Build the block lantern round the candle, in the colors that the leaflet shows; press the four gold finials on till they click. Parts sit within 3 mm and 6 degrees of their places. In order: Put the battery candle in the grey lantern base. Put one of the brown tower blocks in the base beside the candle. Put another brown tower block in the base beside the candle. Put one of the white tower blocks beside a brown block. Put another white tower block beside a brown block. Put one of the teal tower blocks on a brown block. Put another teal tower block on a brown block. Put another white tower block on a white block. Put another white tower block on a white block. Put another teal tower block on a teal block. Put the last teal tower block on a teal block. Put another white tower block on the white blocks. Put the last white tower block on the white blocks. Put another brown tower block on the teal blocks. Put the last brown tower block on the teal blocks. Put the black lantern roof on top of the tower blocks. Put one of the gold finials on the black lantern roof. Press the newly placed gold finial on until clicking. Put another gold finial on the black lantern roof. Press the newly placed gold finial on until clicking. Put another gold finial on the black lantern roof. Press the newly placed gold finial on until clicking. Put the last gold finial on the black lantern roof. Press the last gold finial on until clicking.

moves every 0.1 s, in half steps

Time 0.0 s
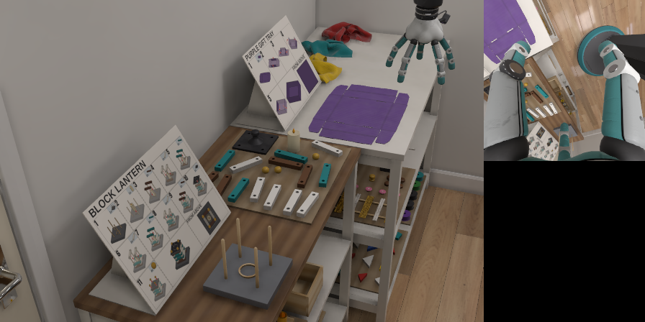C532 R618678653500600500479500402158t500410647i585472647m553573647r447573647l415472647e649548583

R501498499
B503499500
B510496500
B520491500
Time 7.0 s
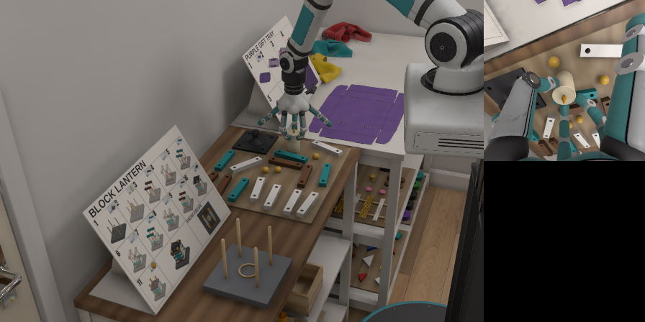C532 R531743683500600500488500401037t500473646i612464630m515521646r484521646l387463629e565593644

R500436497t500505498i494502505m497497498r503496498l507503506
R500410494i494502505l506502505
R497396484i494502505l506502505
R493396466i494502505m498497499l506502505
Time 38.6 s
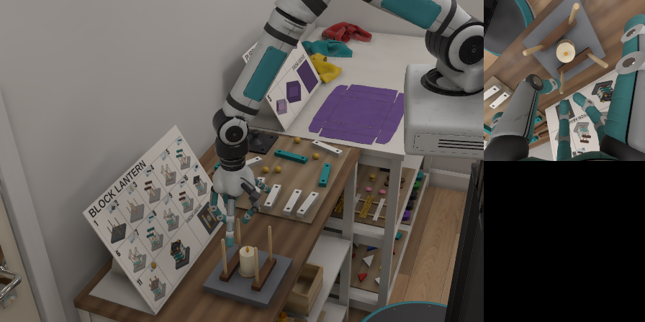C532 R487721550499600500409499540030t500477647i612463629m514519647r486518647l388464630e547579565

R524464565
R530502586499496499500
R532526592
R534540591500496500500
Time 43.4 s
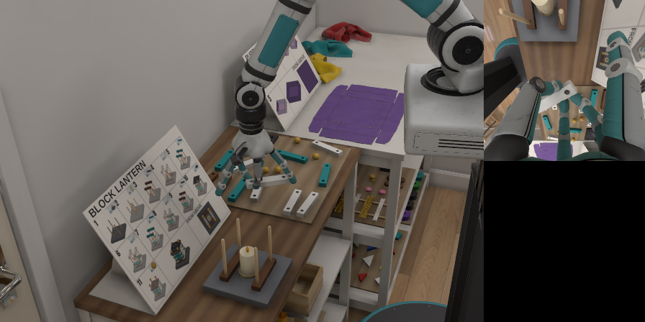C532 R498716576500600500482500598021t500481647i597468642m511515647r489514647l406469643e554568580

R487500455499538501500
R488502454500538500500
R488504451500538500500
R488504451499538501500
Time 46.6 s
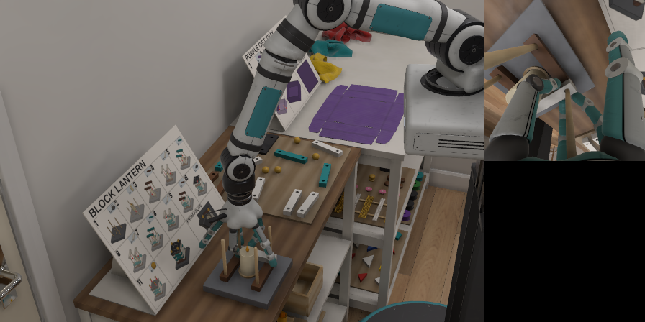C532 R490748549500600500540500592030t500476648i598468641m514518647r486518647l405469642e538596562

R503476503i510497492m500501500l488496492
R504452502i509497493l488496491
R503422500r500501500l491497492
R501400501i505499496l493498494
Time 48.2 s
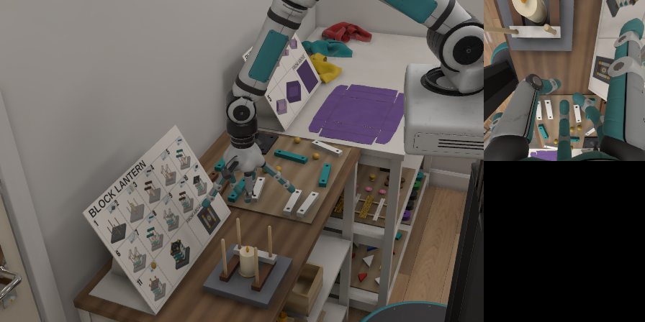C532 R493725575500600500475500597030t500477647i609465633m514519647r487519647l388464629e548575578

R508518547500462500500
R506518548500462500500
R506518548500462500500
R508520547500462500500
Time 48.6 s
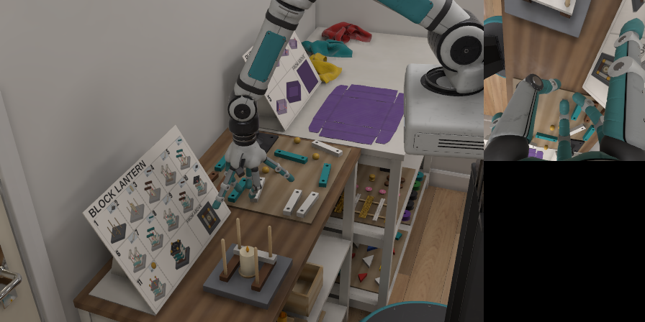C532 R494729585500600500449500586030t500477647i609465633m514519647r487519647l388464629e546578584

R508520547500462500500
R508520547501462501500
R508520547501462501500
R508520547500462500500
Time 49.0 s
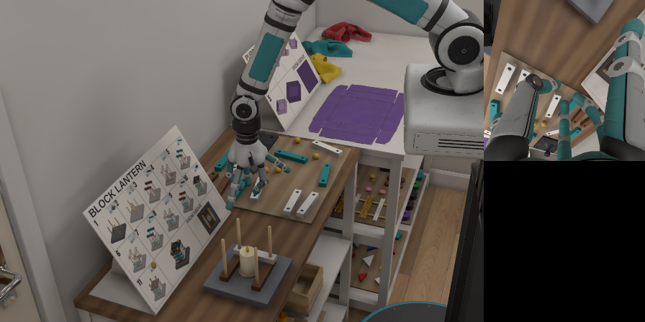C532 R495734595500600500427500568030t500477647i609465633m514519647r487519647l388464629e544581590

R508520547500462500500
R508522547500462500500
R506522546500462500500
R506522546501462501500
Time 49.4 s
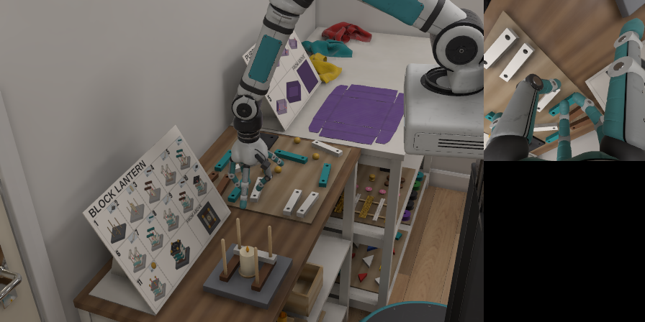C532 R496739605500600500411500545030t500477647i609465633m514519647r487519647l388464629e542585596

R507526550501462501500
R507526553500464500500
R507526553500474500500
R508522547500486500500
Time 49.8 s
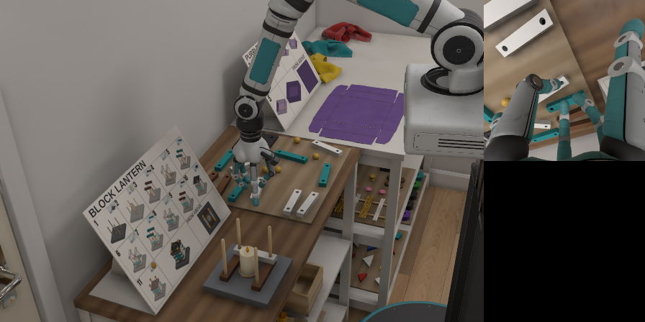C532 R497745616500600500403500524030t500477647i609465633m514519647r487519647l388464629e541590603

R506514527
R504504510
hold
hold
hold
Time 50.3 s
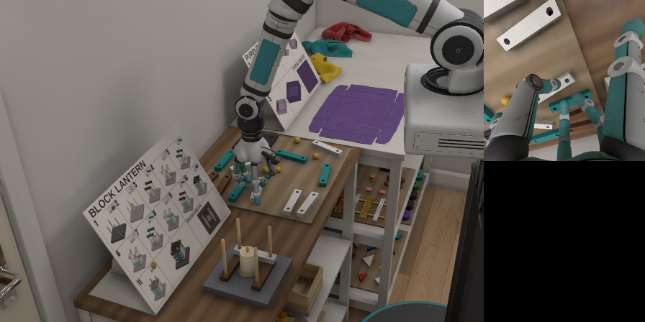C532 R497746618500600500403500523030t500477647i609465633m514519647r487519647l388464629e541592605

hold
R503518500
R501538499t500502500m499498500r501498500
R500546500t500505500m497496500r503495500
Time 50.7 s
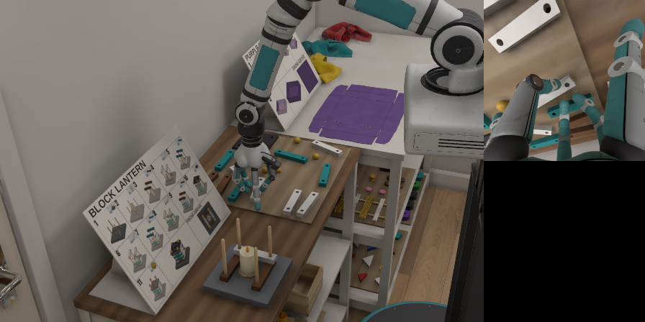C532 R497751618500600500403500523028t500478647i609465633m513518647r487518647l388464629e540595606

R501540501m497496500
R504524502t500505500m497495500r504495500
R503508500t500501499m499499499r501498499
Rt500505497i502499498m498496497r502496497l503501502
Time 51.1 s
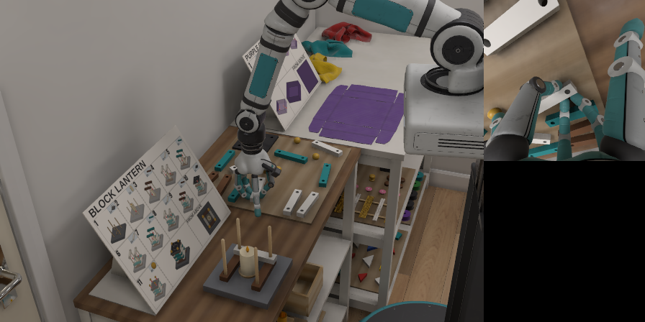C532 R497756618500600500403500523022t500480647i609465633m511516647r490515648l388464629e538600606

Rt500506497i498500501m498496497r502495497l506502505
Rt500507497i496501503m498495498l506502505
Ri496501503l506502504
R501486501i498501502l506502505
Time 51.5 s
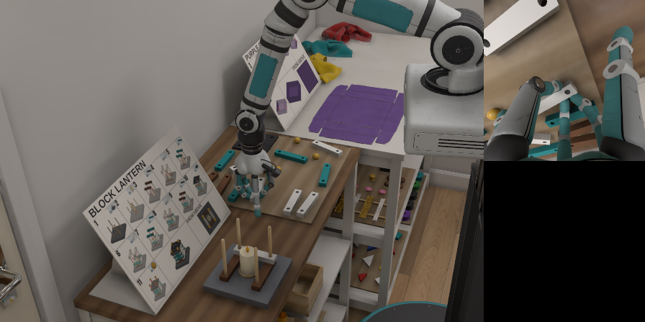C532 R497756618500600500403500523021t500481647i602467639m510515647r490515647l395466635e538600606

R501464501r501495498l506502504
R503436500
R503410497i500500499m499495498l506502504
R504396486500494500500
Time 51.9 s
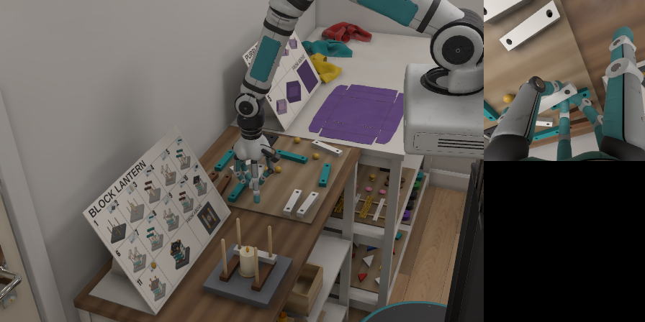C532 R497741617500600500403500522021t500481647i602467639m510515647r490515647l401468639e542590605

R503396470500484500500
R502412452500474500500i495501503r501494498l504501503
R500432438501466499500i493502504l504501503
R501454426501462499500
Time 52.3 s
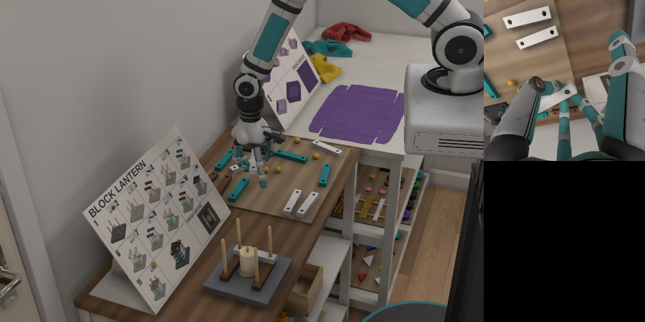C532 R497724606500600501400500502021t500481647i597469641m510515647r489515647l405469642e549575597

R500468419499460499500i495502503m500495498
R500478416499460499500
R503482414500462500500
R503484414499462501500
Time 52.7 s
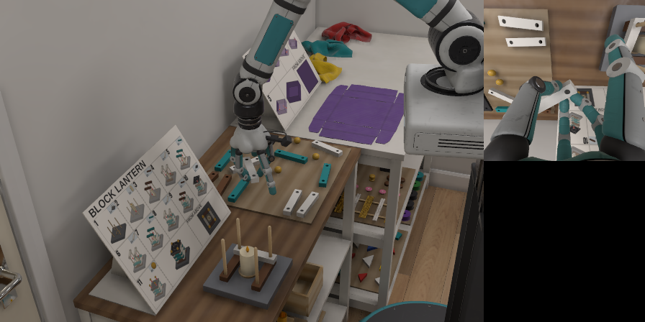C532 R497719588500600501404500473021t500481647i593470643m511515647r489514647l406470643e552571587

R501486415497462500500
R501488415499462499500
R501490412500462500500
R501492412499462501500
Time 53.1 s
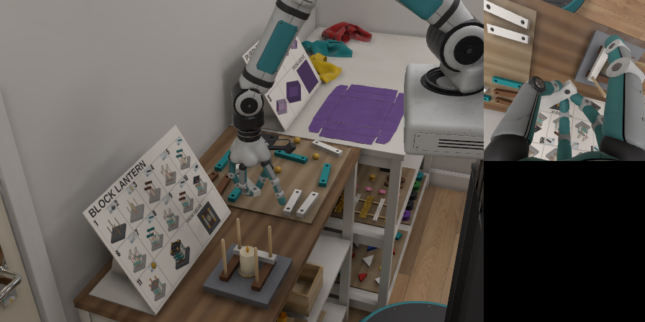C532 R497718569500600501415500447021t500481647i593470643m511515647r489514647l406470643e553570576

R500492414499462501500
R500494414500462500500
R503498414499462499500
R503500414499462499500r500494498
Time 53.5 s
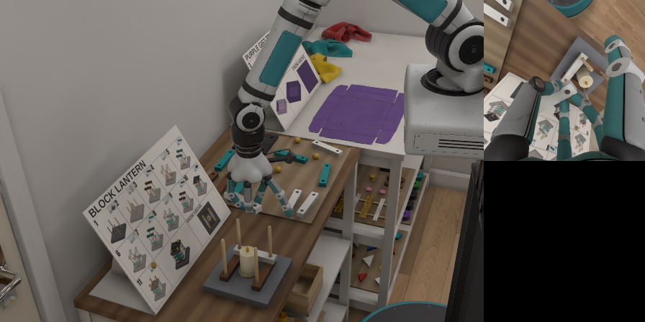C532 R497717550500600501434501425021t500481647i593470643m511515647r489514647l406470643e554571566

R503502414499462501500
R500502411499462501500
R502504407500464500500
R503506414500474500500m501495499
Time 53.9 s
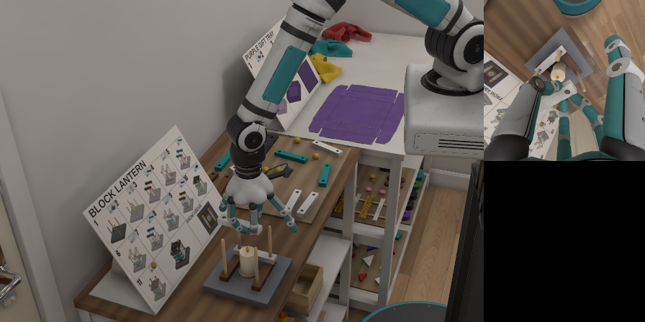C532 R497718530500600501456501410021t500481647i593470643m511515647r489514647l406470643e554574556

R502506431499486501500
R502502458
R501498483
hold
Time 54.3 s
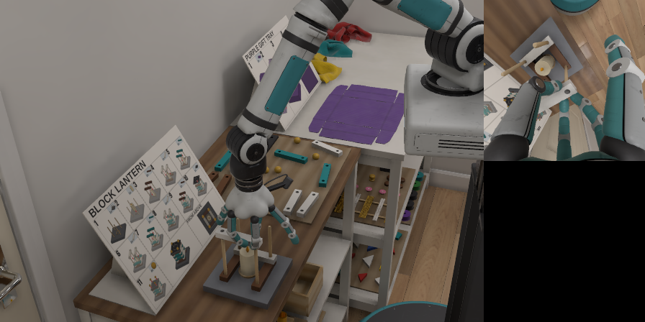C532 R496719522500600501459500409021t500481647i593470643m511514647r489514647l406470643e554577551

R503498503499500499500
hold
hold
R503506503
